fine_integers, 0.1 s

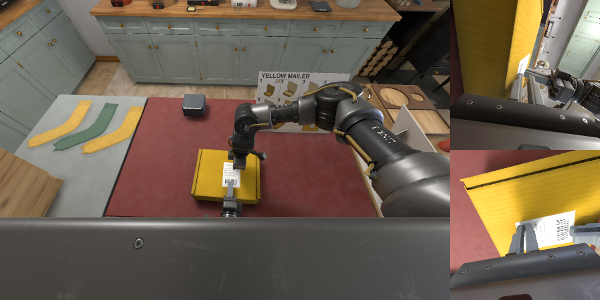R 428 -54 79, 0 4 -100, -100 5 0, 6. L 332 -22 84, 97 -6 -22, 22 -1 97, 12. Base. Head 0 60. Camera 115 0 755, 50 0 -87, 0 -100 0
42779,-5402,7862,-21450,22595,375,642,33228,-2214,8391,14054,13269,10561,1170,0,0,0,0,10478

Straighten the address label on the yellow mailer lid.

42997,-5411,7705,-21426,22564,352,845,33145,-2117,8072,14196,13383,10501,1300,9,0,2,15,10475
